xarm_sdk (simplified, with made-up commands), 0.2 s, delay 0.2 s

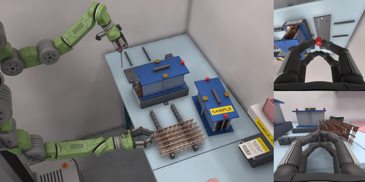R 641 -230 45, 99 -10 0, -10 -99 1, 0, tips 19 -4 144, 18 6 146, -18 7 145, -18 -4 145. L 654 211 251, 41 -7 -91, 17 99 0, 12, tips 19 12 146, 18 -16 146, -18 -6 146, -18 4 146. Base. Camera 354 -950 1278, 20 62 -76, 94 -33 -3
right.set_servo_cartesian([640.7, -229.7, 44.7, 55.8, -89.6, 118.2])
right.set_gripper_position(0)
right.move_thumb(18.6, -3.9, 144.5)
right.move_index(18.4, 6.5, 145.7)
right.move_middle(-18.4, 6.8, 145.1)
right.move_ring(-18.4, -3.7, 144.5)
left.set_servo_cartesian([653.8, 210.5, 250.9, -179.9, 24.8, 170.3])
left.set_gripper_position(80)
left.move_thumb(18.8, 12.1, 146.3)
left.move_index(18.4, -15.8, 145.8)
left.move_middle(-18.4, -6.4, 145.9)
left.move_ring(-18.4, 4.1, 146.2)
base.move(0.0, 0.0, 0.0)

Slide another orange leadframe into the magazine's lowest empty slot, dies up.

right.set_servo_cartesian([638.1, -229.7, 68.1, 78.5, -89.6, 98.2])
right.move_thumb(18.6, 21.4, 127.3)
right.move_index(18.4, -34.7, 113.4)
right.move_middle(-18.4, -32.9, 114.7)
right.move_ring(-18.4, 33.6, 115.4)
left.set_servo_cartesian([654.2, 211.0, 250.6, -179.8, 24.8, 170.3])
left.set_gripper_position(0)
left.move_thumb(18.7, -0.8, 140.3)
left.move_index(15.4, 2.8, 137.8)
left.move_middle(-18.4, 12.0, 136.5)
left.move_ring(-18.4, -15.2, 135.6)
base.move(0.1, 0.0, 0.0)
